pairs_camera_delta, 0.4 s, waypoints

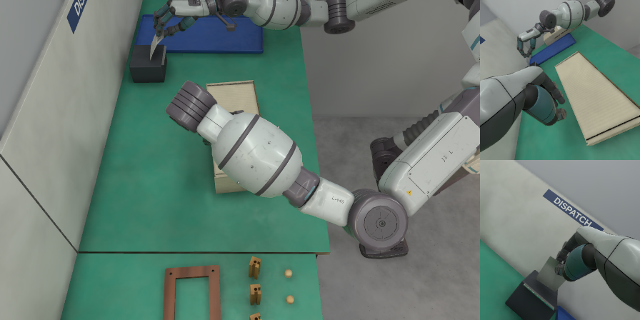R -254 -420 1330, -72 49 50, -66 -23 -72, 0, tips 21 52 152, 30 70 154, 6 67 154. L -88 -68 1076, 2 61 80, 11 79 -60, 13, tips 21 -42 153, 30 -75 155, 6 -75 154. Base. Camera 1790, 0 -59 -80

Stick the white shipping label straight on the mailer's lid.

R: position x=-3 y=-15 z=-22 thumb thumb_x=+1 thumb_y=+5 thumb_z=-1 index index_x=+0 index_y=-4 index_z=-2 middle middle_x=+0 middle_y=-3 middle_z=-2 | L: position x=+0 y=+0 z=+0 thumb thumb_x=+0 thumb_y=+0 thumb_z=+0 index index_x=+0 index_y=+0 index_z=+0 middle middle_x=+0 middle_y=+0 middle_z=+0 | base forward=+0 left=+0 turn_left=+0.0
